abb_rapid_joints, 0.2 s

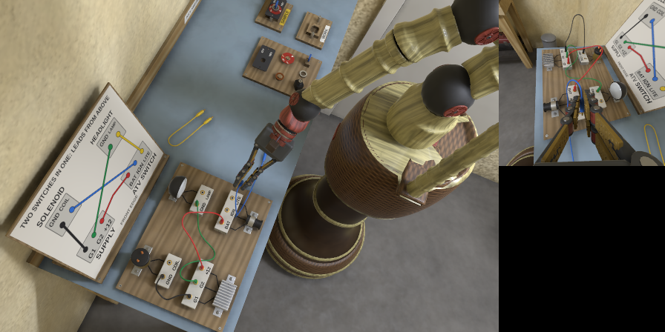R joints -29 -31 94 86 98 28 35, 403 352 1068, 22 65 -72, 97 -16 15, 9. Torso joints 414. Base. Camera 368 780 2127, 3 -41 -91, -90 -40 15
MoveAbsJ [-28.7,-31.0,93.8,86.1,98.0,28.0,34.6], vmax, fine, tool0;
g_MoveTo 8.7;
Set_torso [414.2];
Set_base [0.0,0.0,0.0];

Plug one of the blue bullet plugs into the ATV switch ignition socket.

MoveAbsJ [-30.1,-18.1,96.2,77.3,114.4,35.6,22.6], vmax, fine, tool0;
g_MoveTo 0.0;
Set_torso [416.2];
